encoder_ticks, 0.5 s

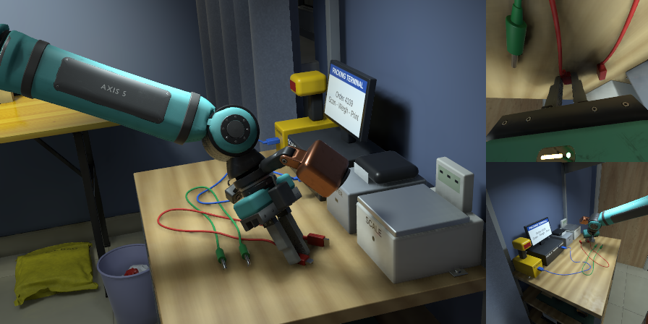R joints 12 9 106 -30 44 59, 772 -233 835, 32 -42 -85, 80 60 0, 18. Camera 500 -1044 1338, 22 90 -37, 96 -27 -9
2188,2149,3257,1709,2543,2716,18

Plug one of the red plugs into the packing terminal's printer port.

2186,2134,3225,1736,2583,2676,9
